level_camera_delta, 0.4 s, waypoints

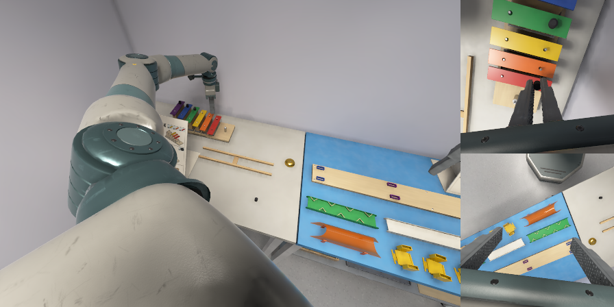R 422 280 127, 0 100 0, -63 0 78, 128. L -98 651 793, 0 100 0, -9 0 100, 13. Base. Head 51 52. Camera 1548, 0 80 61, 100 0 0

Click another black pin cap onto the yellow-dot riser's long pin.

R500500500 L440505518500505501487 B500500500
